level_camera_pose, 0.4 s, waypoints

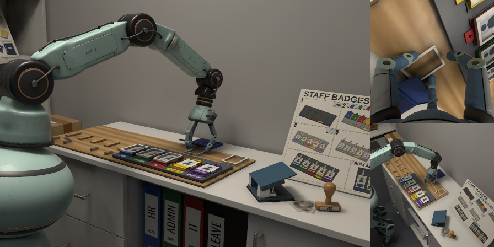R 47 442 1518, -18 95 -24, -98 -15 13, 66, tips 0 -41 147, 35 21 146, -36 21 146. Base. Camera 477, 0 23 97, 100 -2 0
R512611629482595476402485513066t500500500i500500500m500500500 B500500500

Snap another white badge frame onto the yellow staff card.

R512611630482595475402484513051t500511500i491495500m504498500
